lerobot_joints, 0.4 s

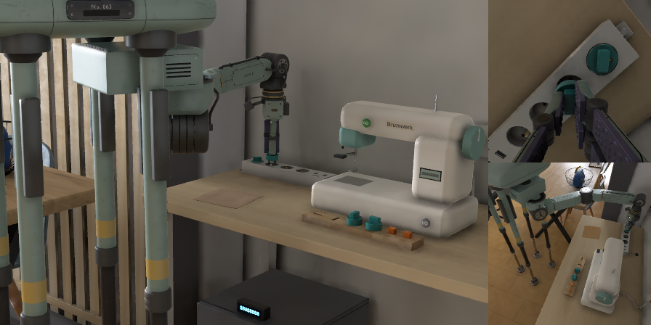R joints -67 93 83 52 -88 -97 41, 736 443 85, 0 0 -100, 44 90 0, 11. Torso joints 600. Base. Camera -487 -1468 589, 49 84 -24, 86 -51 1
{"j1.pos": -67.0, "j2.pos": 92.5, "j3.pos": 83.3, "j4.pos": 52.2, "j5.pos": -88.0, "j6.pos": -96.7, "j7.pos": 40.7, "grip.pos": 9, "t1.pos": 600.5, "forward.pos": 0.0, "left.pos": 0.0, "turn_left.pos": 0.0}

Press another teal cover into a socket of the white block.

{"j1.pos": -67.3, "j2.pos": 91.0, "j3.pos": 83.5, "j4.pos": 52.7, "j5.pos": -86.9, "j6.pos": -95.6, "j7.pos": 40.5, "grip.pos": 0, "t1.pos": 600.5, "forward.pos": 0.0, "left.pos": 0.0, "turn_left.pos": 0.0}
